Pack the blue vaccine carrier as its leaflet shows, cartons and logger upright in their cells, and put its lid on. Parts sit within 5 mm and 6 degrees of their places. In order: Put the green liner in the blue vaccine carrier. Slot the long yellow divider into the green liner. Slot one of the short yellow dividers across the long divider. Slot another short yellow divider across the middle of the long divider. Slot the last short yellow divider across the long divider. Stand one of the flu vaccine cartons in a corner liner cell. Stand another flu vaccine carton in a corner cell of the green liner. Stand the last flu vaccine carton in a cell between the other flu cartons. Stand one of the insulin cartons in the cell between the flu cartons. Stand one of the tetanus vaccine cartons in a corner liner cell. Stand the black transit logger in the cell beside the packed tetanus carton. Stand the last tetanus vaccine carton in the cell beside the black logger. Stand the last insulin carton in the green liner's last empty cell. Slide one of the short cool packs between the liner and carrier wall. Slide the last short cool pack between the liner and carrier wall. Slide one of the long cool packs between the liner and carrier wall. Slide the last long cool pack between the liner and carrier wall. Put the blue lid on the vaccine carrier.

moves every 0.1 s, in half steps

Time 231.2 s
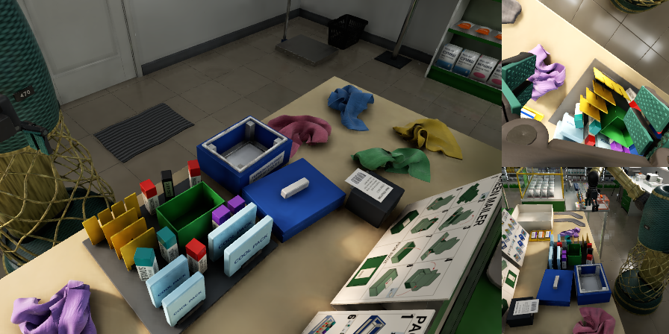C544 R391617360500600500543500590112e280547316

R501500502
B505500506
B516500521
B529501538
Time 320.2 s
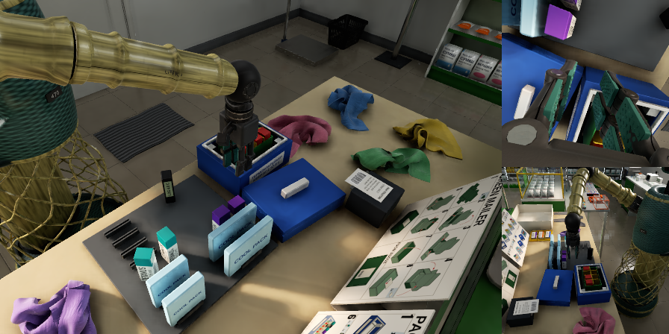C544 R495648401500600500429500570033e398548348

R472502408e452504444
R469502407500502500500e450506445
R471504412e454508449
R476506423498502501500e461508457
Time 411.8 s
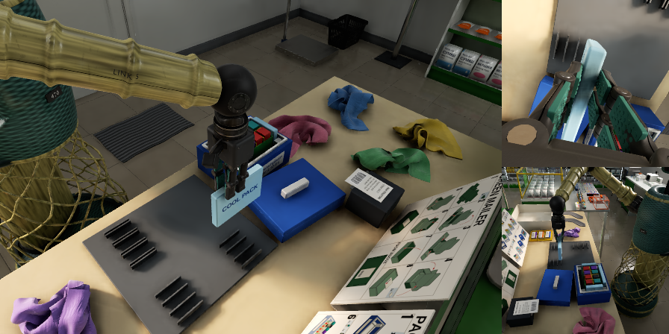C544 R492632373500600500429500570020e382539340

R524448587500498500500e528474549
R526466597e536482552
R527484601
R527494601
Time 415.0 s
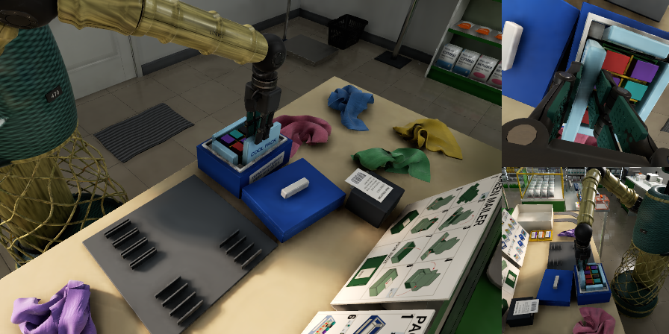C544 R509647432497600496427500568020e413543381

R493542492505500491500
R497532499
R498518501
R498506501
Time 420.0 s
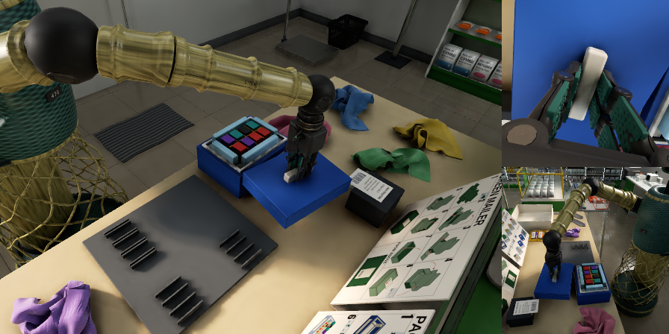C544 R537653408500600501441499580022e425564380

R500404500e486466503
R496406501498498501500e485464506
R482420520500492500500
R465444537500484500500
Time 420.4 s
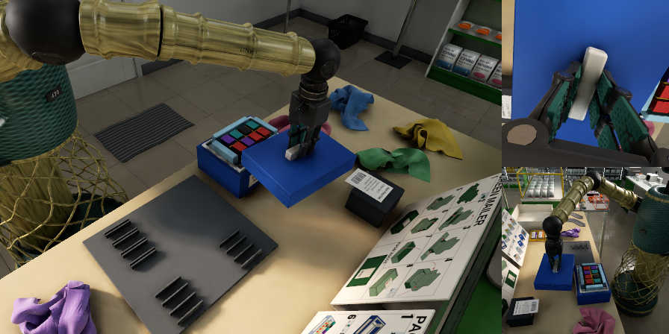C544 R534635410500600501437500578022e421556380

R455472548500480500500
R455490548500482500500
R464500538500486500500
R476500527501490502500
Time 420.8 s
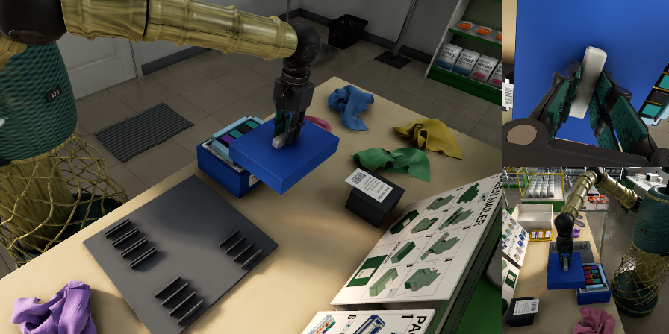C544 R526633419501600500428500569022e416548379

R488500513501494502500
hold
hold
hold
R483498517
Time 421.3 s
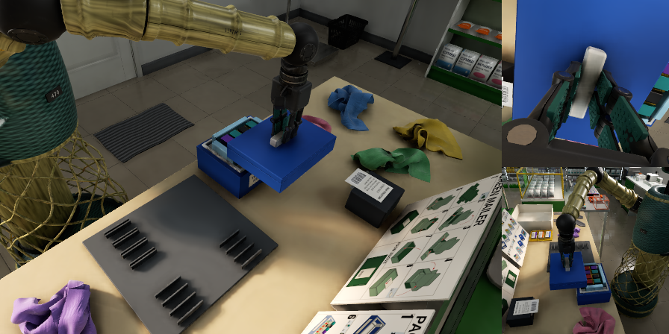C544 R525633420500600500427500568022e416548379

R467498535
R450496552e481472501
R440496565e480468504
R435498569e478464511
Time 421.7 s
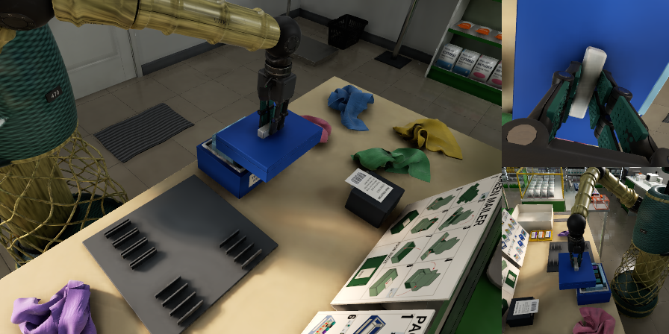C544 R516634430500600500427500568022e412542380

R435498569e478464515
R441500562e483470516
R450506552e489478515
R468522532e499494507
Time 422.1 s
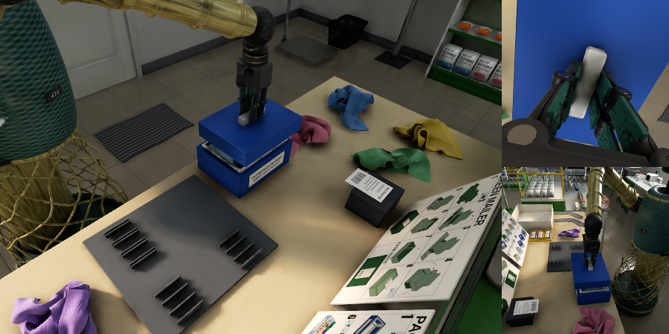C544 R503634444501600500427500568022e408535383

R484536513503500501500
R497536497507500501500
R499530487510500503500
R501520491507500501500
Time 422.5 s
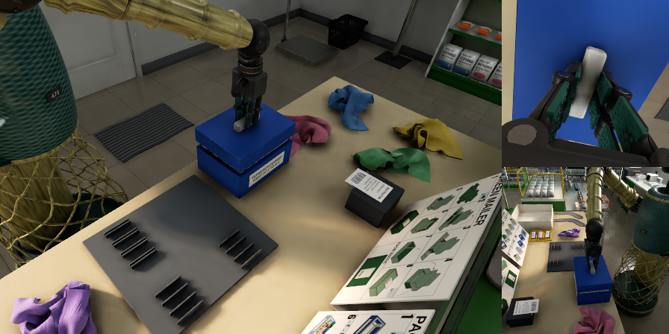C544 R501641445499600503427498568022e410538380

R499512498
R500506506
R499500509
R499500509
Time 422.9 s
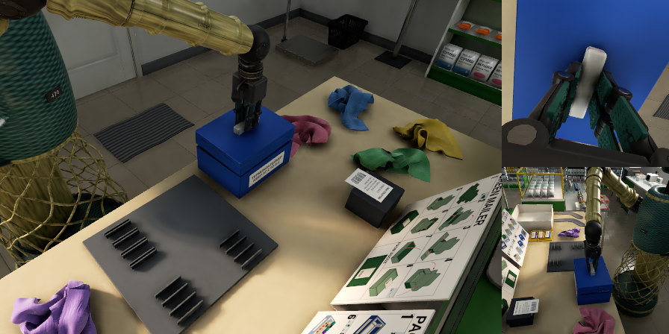C544 R501644445499600505427496568022e410539380

R499500507497500499500
R499504507496500500500
R499506507493500499500
R498508505
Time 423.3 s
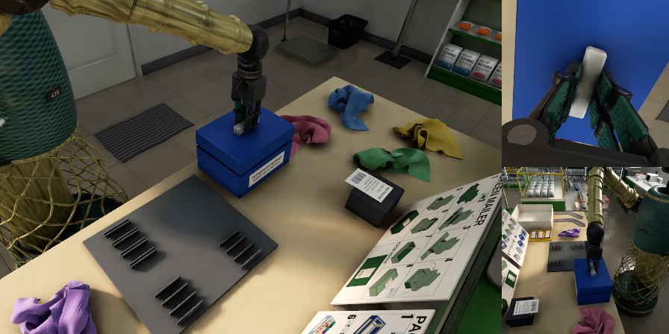C544 R501645446500600501427499568022e411538384

R498508501497500499500
R499508498498500501500
R499506498
hold
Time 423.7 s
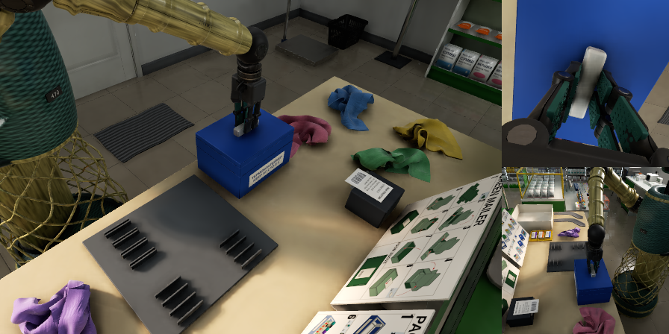C544 R501647446500600500427500568022e412538385

hold
R500498500500500500500
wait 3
R498500501500500500514
hold
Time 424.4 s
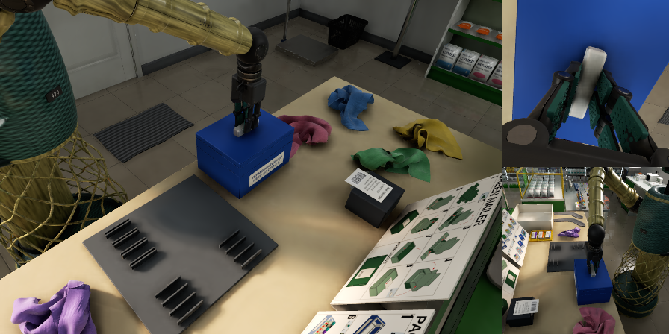C544 R501647446500600500427500568025e411538385

hold
hold
R501498502
R501484502
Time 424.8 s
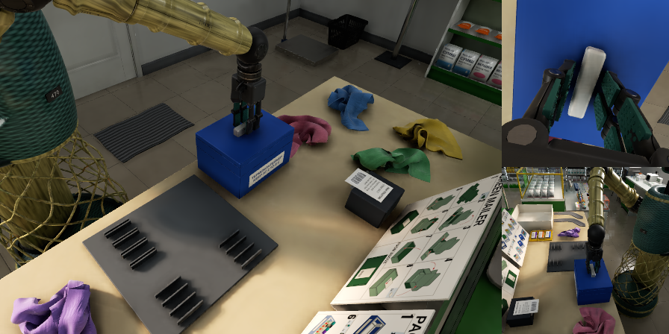C544 R501647446500600500427500568036e411538385

R501466502
R500438500
R498416501
R498410501e473470498
